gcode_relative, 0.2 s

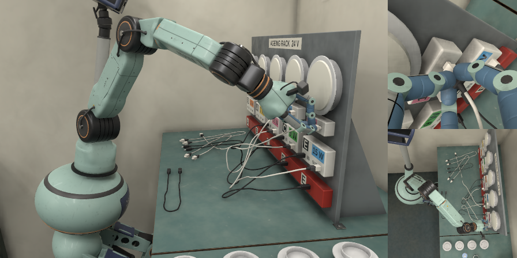R 571 -381 1045, 79 4 -61, -61 -3 -79, 3, tips 0 -4 140, 12 3 144, -12 2 144. Base. Camera 248 -1053 1252, 6 96 -29, 100 -7 -4

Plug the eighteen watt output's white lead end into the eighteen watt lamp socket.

G91 G1 X3.8 Y-0.2 Z-1.5 A0.0 B0.0 C0.0 S1.2
M100 (thumb) 0.0 3.9 -2.4
M100 (index) -5.0 -2.9 -5.0
M100 (middle) 5.1 -2.9 -5.6
